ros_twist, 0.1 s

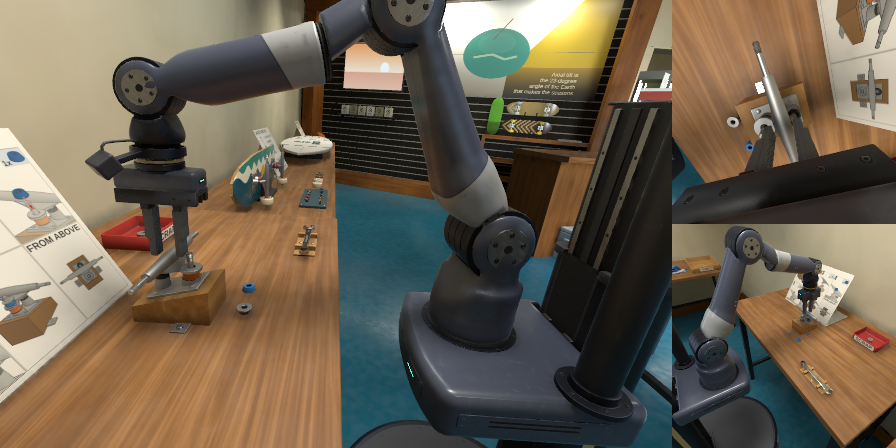R 568 61 110, 0 0 -100, 100 3 0, 27. Base. Camera 319 515 323, -1 -95 -33, -100 -2 7

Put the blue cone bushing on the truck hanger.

twist: {linear: {x: -0.044, y: -0.034, z: 0.051}, angular: {x: -0.01, y: 0.01, z: -0.61}}
gripper: {position: 0.036}
cmd_vel: {linear: {x: 0.000, y: 0.000}, angular: {z: 0.00}}
